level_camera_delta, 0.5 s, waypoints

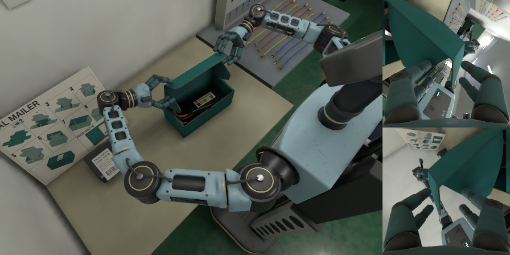R 123 668 691, -63 29 -72, 54 83 -15, 54, tips 19 -35 131, 19 35 131, -19 34 131, -19 -34 131. L -89 667 518, 83 29 48, -4 -83 56, 53, tips 19 34 131, 19 -35 131, -19 -34 131, -19 34 131. Base. Camera 1722, -1 88 48, 100 1 0

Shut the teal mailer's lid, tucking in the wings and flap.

R526532462529500523498t500500500i500498501m500500500r500500500 L532532467528501524499t500500500i500500500m500500500r500500500 B500500500
